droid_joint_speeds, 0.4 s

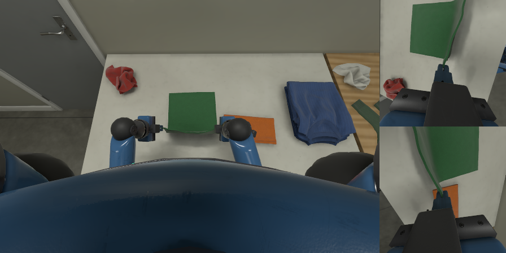R joints -19 -23 137 -4 -92 -72, 346 -139 1003, 37 5 -93, 93 -1 37, 4. L joints -4 -25 139 16 -91 -86, 343 133 1017, 35 -31 -88, -93 1 -37, 2. Torso joints 800. Base. Head 0 69. Camera 86 0 1700, 36 0 -93, 0 -100 0

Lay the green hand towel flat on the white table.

[-0.08, -0.15, -0.12, 0.04, 0.08, 0.10, 0.94, -0.01, -0.16, -0.11, 0.02, 0.08, -0.03, 1.00, 0.000, 0.000, 0.000, 0.000, 0.00, 0.00]
